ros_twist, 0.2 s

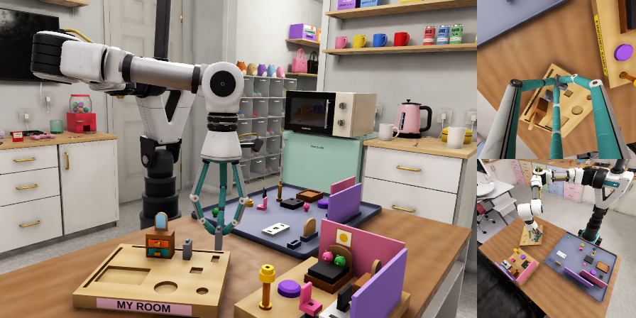R 641 -332 88, 0 0 -100, 61 -79 -1, 9, tips 0 -8 198, 11 6 199, -12 7 199. Base. Camera 1124 -841 374, -64 74 -20, 75 66 3

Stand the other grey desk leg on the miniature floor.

twist: {linear: {x: 0.000, y: -0.004, z: -0.013}, angular: {x: -0.02, y: 0.01, z: -0.02}}
gripper: {position: 0.000}
thumb: {thumb_x: 0.000, thumb_y: 0.000, thumb_z: 0.000}
index: {index_x: 0.000, index_y: 0.000, index_z: 0.000}
middle: {middle_x: 0.000, middle_y: 0.000, middle_z: 0.000}
cmd_vel: {linear: {x: 0.000, y: 0.000}, angular: {z: 0.00}}
